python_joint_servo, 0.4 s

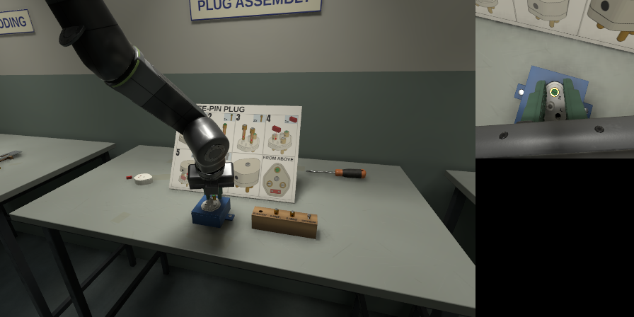R joints 10 49 81 35 30 -64, 656 -97 59, 45 21 -87, 43 -90 0, 20. Torso joints 500. Base. Camera 130 -383 417, 86 34 -39, 36 -93 -3
arm.servo_j([0.181, 0.852, 1.411, 0.619, 0.527, -1.112])
arm.gripper.move(0.020)
torso.move(0.500)
base.move(0.000, 0.000, 0.000)

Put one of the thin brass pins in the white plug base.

arm.servo_j([0.181, 0.852, 1.411, 0.618, 0.527, -1.111])
arm.gripper.move(0.016)
